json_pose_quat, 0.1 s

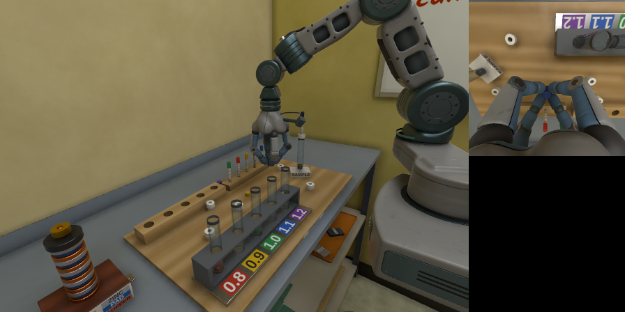R 487 -33 135, 1 0 -100, 73 68 0, 14, tips 0 -17 156, 17 0 155, 0 16 155, -16 0 155. Base. Camera 131 575 424, 59 -72 -36, -78 -62 -6
{"arm": {"position": [0.487, -0.033, 0.135], "rotation": [0.005, 0.399, 0.917, 0.000], "gripper": 0.014, "thumb": [0.000, -0.017, 0.156], "index": [0.017, 0.000, 0.155], "middle": [0.000, 0.016, 0.155], "ring": [-0.016, 0.000, 0.155]}, "base": [0.000, 0.000, 0.000]}

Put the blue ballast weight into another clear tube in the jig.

{"arm": {"position": [0.460, 0.008, 0.162], "rotation": [0.001, 0.399, 0.917, 0.000], "gripper": 0.000, "thumb": [0.000, -0.014, 0.154], "index": [0.011, 0.000, 0.152], "middle": [0.000, 0.010, 0.152], "ring": [-0.010, 0.000, 0.152]}}
